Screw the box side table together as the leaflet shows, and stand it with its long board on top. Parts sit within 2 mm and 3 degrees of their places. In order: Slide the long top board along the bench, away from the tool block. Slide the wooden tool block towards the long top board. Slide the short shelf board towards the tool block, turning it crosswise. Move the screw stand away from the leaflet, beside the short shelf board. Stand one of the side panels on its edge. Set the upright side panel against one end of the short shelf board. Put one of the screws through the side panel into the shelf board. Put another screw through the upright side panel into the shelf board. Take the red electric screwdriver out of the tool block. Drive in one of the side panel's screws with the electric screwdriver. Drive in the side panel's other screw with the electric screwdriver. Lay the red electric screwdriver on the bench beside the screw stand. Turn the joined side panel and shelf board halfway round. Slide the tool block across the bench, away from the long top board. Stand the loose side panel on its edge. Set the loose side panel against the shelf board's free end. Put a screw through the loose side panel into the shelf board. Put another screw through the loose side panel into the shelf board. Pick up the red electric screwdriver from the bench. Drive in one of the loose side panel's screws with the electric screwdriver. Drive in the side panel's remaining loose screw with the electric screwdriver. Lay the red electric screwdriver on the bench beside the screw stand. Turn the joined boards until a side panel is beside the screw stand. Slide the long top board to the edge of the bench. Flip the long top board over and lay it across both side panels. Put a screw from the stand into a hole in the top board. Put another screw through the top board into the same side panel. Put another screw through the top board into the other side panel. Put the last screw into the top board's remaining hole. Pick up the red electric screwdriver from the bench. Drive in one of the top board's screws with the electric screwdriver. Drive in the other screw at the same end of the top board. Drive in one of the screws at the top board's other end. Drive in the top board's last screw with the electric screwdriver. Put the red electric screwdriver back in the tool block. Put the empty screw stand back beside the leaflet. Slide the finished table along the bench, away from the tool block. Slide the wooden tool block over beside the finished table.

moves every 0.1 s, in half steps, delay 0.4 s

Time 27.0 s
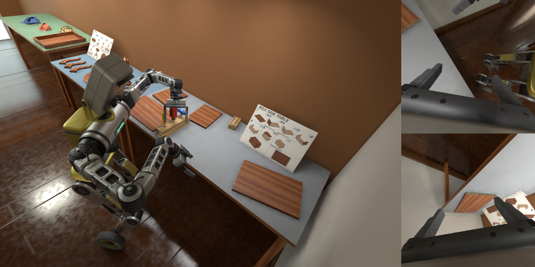C540 R506706420564576503495500600110e448663350 L482689488502581442400500496110e438662575

B500500463
B500500472
L500500502 B500500481
B500500491
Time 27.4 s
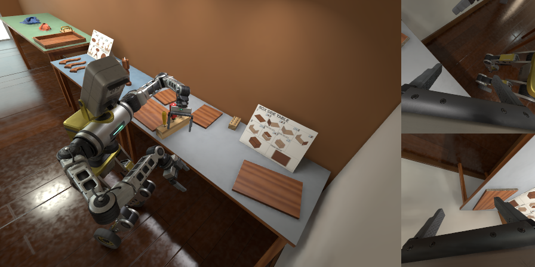C540 R499706401564576493512500599110e430663341 L487689472493581442401500512110e457662565

R502500502 B503500498
B509500501
L502500500 B518500501
B527500500
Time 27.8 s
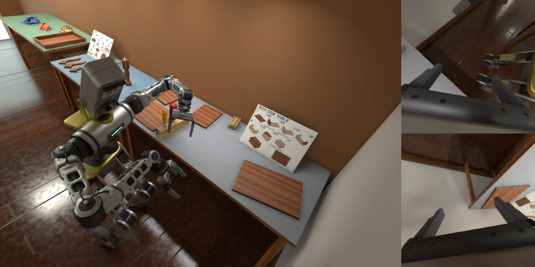C540 R496706394563576489518500598110e423663339 L488689466489581443402500518110e464662561

B536500500
B544500500
B550500500
B556500500
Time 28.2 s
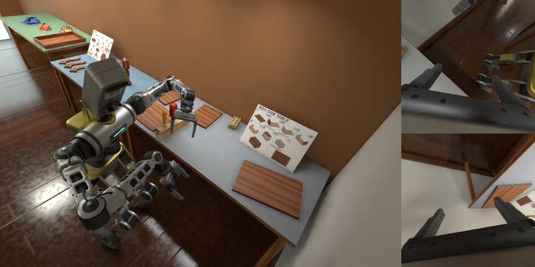C540 R502706392564576489518500598110e430663336 L494689464489581443402500518110e470662558

B561500500
B565500501
B568500501
B570500500
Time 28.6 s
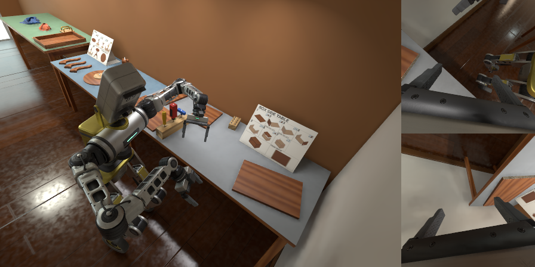C540 R521706384564576489518500598110e449663328 L513689456489581443402500518110e489662550

B571500500
R500500500 B571500501
B569500501
B566500500
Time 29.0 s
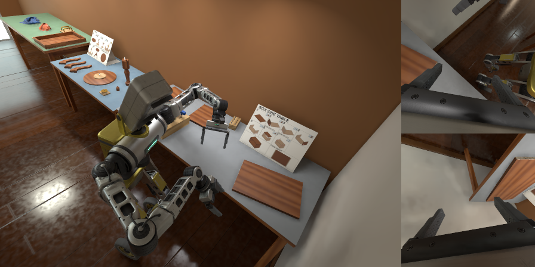C540 R548706373563576489518500598110e476663317 L540689445489581443402500518110e515662539

B563500500
B559500500
B554500501
B547500501
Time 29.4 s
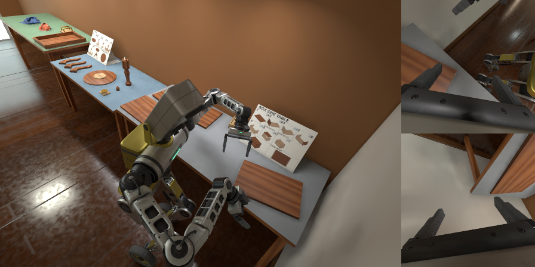C540 R573706363563577489518500598110e498663308 L565689435489581443402500518110e536662530

B540500500
B532500500
B523500500
B515500500
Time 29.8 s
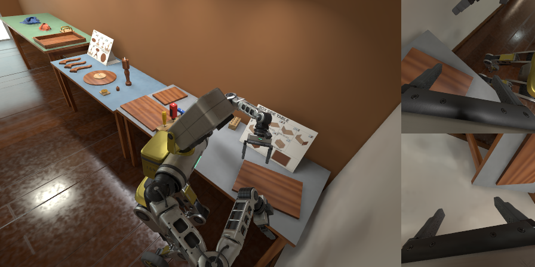C540 R598706353563577489517500598110e526663297 L590689424489581443402500518110e564662519

hold
B501500504
B499500512
B500500521
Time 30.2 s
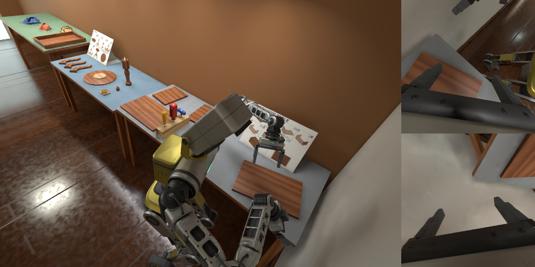C540 R608706348563577489517500598110e536663292 L600689420489581443402500518110e574662514

B501500530
R502500502 L500500502 B501500539
B500500548
B500500555
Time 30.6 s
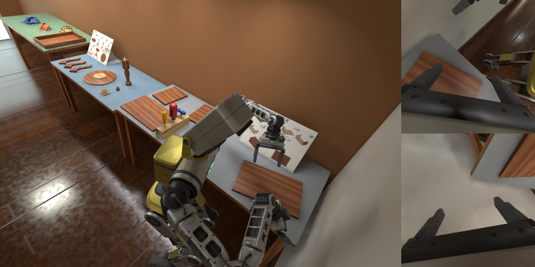C540 R610706352564576491514500599110e540663294 L599689423491581443401500515110e571662517

B500500561
L500500500500498500500 B500500567
B500500572
B500500576
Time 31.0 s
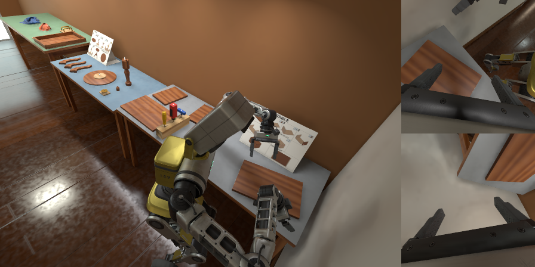C540 R616706368564576500501500600110e555663300 L596689437499581442400500501110e555662526

R500500502 B500500580
B500500582
B500500583
B500500582
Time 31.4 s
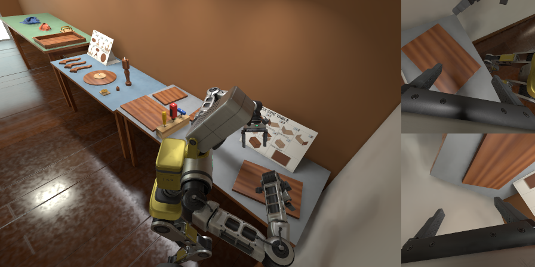C540 R622706393563577513479500598110e576663315 L587689457512581443402500479110e529662535

B500500581
B500500579
B500500576
B500500572
